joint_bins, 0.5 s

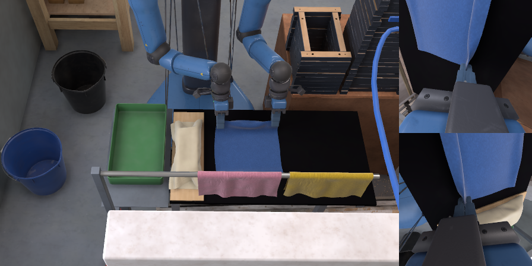R joints -52 4 112 -16 -101 -47, 389 76 44, 37 3 -93, 93 6 37, 6. L joints 17 -18 134 6 -95 -104, 379 286 46, 37 1 -93, -93 -2 -37, 2. Torso joints 480. Base. Camera 1361 -18 1542, -53 1 -85, 0 100 1

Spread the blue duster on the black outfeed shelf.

133 139 140 101 139 111 16 123 146 142 135 138 137 0 128 128 128 128
